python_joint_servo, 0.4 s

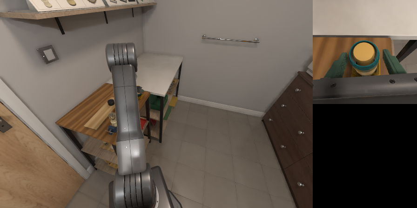R joints 9 52 69 122 -20 71, 765 -147 63, 65 -40 -64, -52 -85 1, 70. Torso joints 398. Base. Camera -88 -27 648, 72 -24 -66, -31 -95 0
arm.servo_j([0.162, 0.902, 1.213, 2.129, -0.354, 1.234])
arm.gripper.move(0.070)
torso.move(0.398)
base.move(0.000, 0.000, 0.000)

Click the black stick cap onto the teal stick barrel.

arm.servo_j([0.167, 0.879, 1.224, 2.138, -0.337, 1.223])
arm.gripper.move(0.071)
